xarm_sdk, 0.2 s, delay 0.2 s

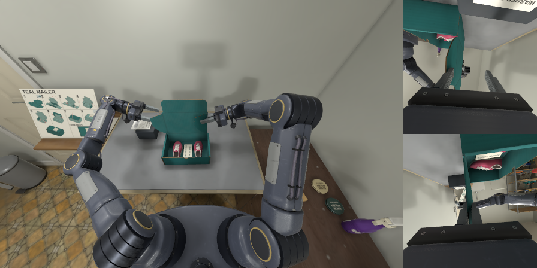R 554 -7 1088, -3 94 -34, -100 -2 3, 8. L 595 250 1089, 0 -94 -34, 100 1 -4, 74. Base. Head 0 50. Camera 51 1 1587, 64 0 -77, 0 -100 0
right.set_servo_cartesian([554.0, -7.1, 1087.9, 174.4, 70.0, -94.2])
right.set_gripper_position(59)
left.set_servo_cartesian([594.9, 249.9, 1088.6, -173.9, 70.0, 96.4])
left.set_gripper_position(570)
base.move(0.0, 0.0, 0.0)
head.move(0.0, 50.3)

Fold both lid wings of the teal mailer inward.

right.set_servo_cartesian([554.1, -5.8, 1085.3, 174.0, 69.7, -95.0])
left.set_servo_cartesian([549.3, 201.0, 1090.1, -173.6, 70.1, 96.3])
left.set_gripper_position(324)
base.move(0.1, -0.1, 0.0)
head.move(0.1, 50.3)
